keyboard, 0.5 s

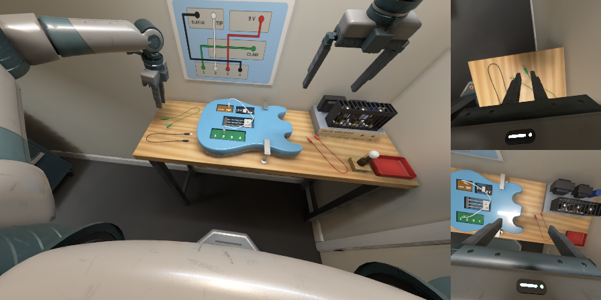R 308 251 413, 3 98 21, 99 0 -12, 128. L -291 434 569, -20 98 2, 12 1 99, 26. Base. Camera 534, 0 82 58, 100 0 0

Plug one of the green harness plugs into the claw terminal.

R> d1 L> d7 f34 i2 j19
